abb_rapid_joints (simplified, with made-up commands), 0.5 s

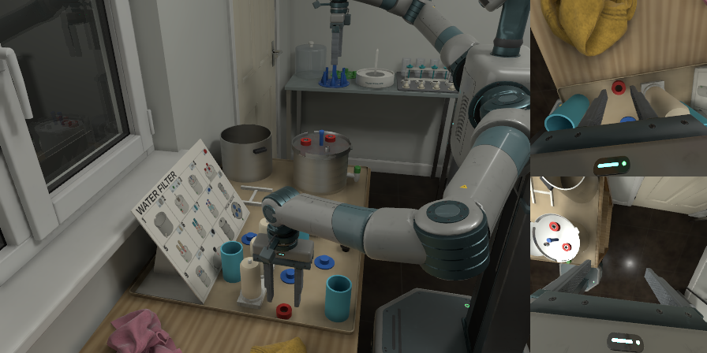R joints 130 66 -108 98 -71 106 -147, 525 -469 405, 0 0 -100, 0 -100 0, 128. L joints 74 72 -88 103 -98 77 -59, 526 488 59, 0 -1 -100, 100 -1 0, 54. Torso joints 703. Base. Camera 362 1202 790, 24 -84 -48, -97 -25 -3
T_ROB_R: MoveAbsJ [130.0,65.5,-108.3,98.1,-71.3,105.8,-147.5], v10, fine, tool0;
T_ROB_R: g_MoveTo 128.0;
T_ROB_L: MoveAbsJ [74.1,72.1,-88.5,103.4,-97.8,77.5,-58.7], v10, fine, tool0;
T_ROB_L: g_MoveTo 54.1;
Set_torso [703.3];
Set_base [0.0,0.0,0.0];

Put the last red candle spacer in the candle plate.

T_ROB_L: MoveAbsJ [73.4,71.7,-88.8,103.2,-98.7,76.8,-58.4], v20, fine, tool0;
